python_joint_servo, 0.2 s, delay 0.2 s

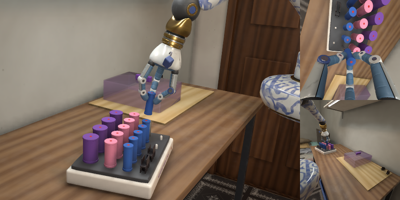R joints -67 51 -15 68 10 45 54, 421 552 164, 22 22 -95, 98 -4 22, 17, tips 0 -17 146, 14 8 146, -14 7 146. Torso joints 544. Base. Camera -3 1322 445, 46 -83 -31, -86 -50 6
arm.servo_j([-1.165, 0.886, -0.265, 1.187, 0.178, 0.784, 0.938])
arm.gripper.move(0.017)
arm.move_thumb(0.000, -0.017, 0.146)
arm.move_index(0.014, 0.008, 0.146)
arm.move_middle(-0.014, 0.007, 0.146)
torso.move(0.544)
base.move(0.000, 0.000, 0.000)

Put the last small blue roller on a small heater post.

arm.servo_j([-1.121, 0.967, -0.237, 1.037, 0.197, 0.946, 0.927])
arm.gripper.move(0.002)
arm.move_thumb(0.000, -0.006, 0.141)
arm.move_index(0.005, 0.000, 0.141)
arm.move_middle(-0.003, 0.000, 0.141)
